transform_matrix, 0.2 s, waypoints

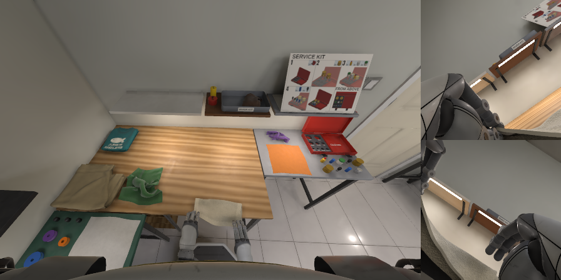R 271 -128 4, 88 6 -47, 47 3 88, 56, tips 13 15 134, 25 87 135, 7 87 135, -11 87 131. L 320 72 59, 81 -7 -58, -58 5 -82, 0, tips 17 -42 134, 26 -54 136, 6 -52 136, -11 -51 132. Base. Head 0 48. Camera 130 0 837, 67 0 -74, 0 -100 0
right matrix: -0.071 0.471 0.879 0.271 0.997 0.030 0.065 -0.128 0.004 0.882 -0.472 0.004; gripper: 0.056; thumb: 0.013 0.015 0.134; index: 0.025 0.087 0.135; middle: 0.007 0.087 0.135; ring: -0.011 0.087 0.131
left matrix: -0.080 -0.576 0.814 0.320 -0.997 0.047 -0.065 0.072 -0.001 -0.816 -0.578 0.059; gripper: 0.000; thumb: 0.017 -0.042 0.134; index: 0.026 -0.054 0.136; middle: 0.006 -0.052 0.136; ring: -0.011 -0.051 0.132
base: 0.000 0.000 0.000
head: -0.002 0.839

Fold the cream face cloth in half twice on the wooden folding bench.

right matrix: -0.078 0.471 0.879 0.271 0.997 0.034 0.070 -0.123 0.003 0.882 -0.472 0.005; ring: -0.011 0.088 0.131
left matrix: -0.090 -0.593 0.800 0.324 -0.996 0.053 -0.072 0.070 0.001 -0.803 -0.596 0.069; thumb: 0.023 -0.086 0.109; index: 0.018 -0.028 0.122; middle: 0.006 -0.038 0.127; ring: -0.011 -0.052 0.132
